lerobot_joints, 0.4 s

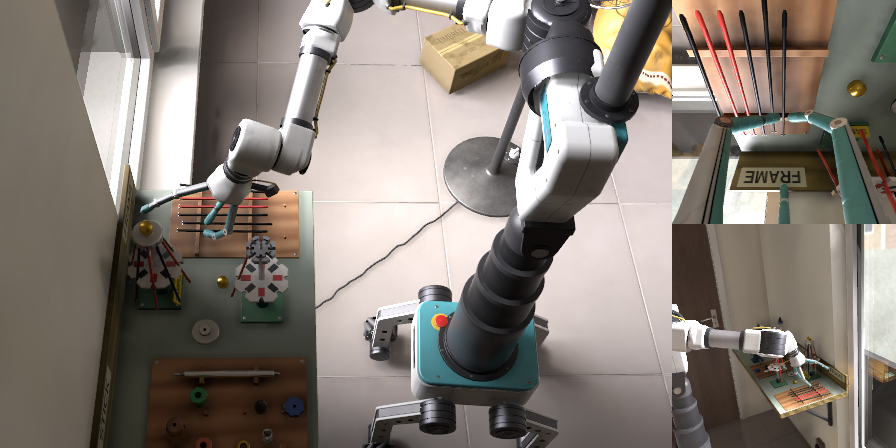R joints 84 28 -111 103 53 -64 24, 643 -35 42, 37 3 -93, 40 90 18, 88, tips 0 -13 199, 11 7 200, -108 63 186. Torso joints 363. Base. Camera 421 857 1493, -3 -53 -84, -100 -5 6
{"j1.pos": 83.8, "j2.pos": 27.6, "j3.pos": -111.0, "j4.pos": 102.8, "j5.pos": 53.3, "j6.pos": -64.0, "j7.pos": 24.3, "grip.pos": 50, "thumb_x.pos": 0.0, "thumb_y.pos": -13.2, "thumb_z.pos": 199.2, "index_x.pos": 11.3, "index_y.pos": 6.9, "index_z.pos": 200.0, "middle_x.pos": -108.1, "middle_y.pos": 62.8, "middle_z.pos": 185.8, "t1.pos": 363.4, "forward.pos": 0.0, "left.pos": 0.0, "turn_left.pos": 0.0}

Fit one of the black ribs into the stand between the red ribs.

{"j1.pos": 82.6, "j2.pos": 27.1, "j3.pos": -111.2, "j4.pos": 101.8, "j5.pos": 52.3, "j6.pos": -63.7, "j7.pos": 25.1, "grip.pos": 51, "thumb_x.pos": 0.0, "thumb_y.pos": -12.9, "thumb_z.pos": 199.2, "index_x.pos": 10.9, "index_y.pos": 6.8, "index_z.pos": 200.0, "middle_x.pos": -108.2, "middle_y.pos": 62.9, "middle_z.pos": 185.7, "t1.pos": 363.4, "forward.pos": -0.2, "left.pos": 0.0, "turn_left.pos": 0.0}
